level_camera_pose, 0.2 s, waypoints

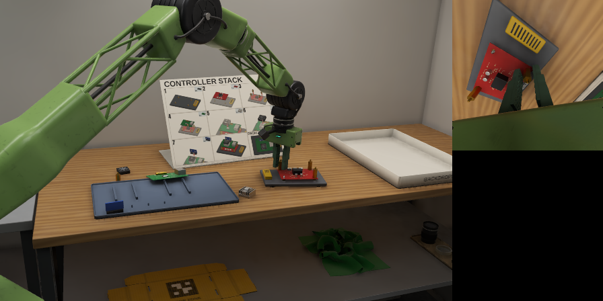R 180 557 1413, -1 100 0, -79 -1 62, 21. Base. Camera 1402, 1 33 94, 100 -2 0
R545639603499600500421499562021 B500500500

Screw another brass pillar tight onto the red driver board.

R545639603499600500400499501021 B499500500
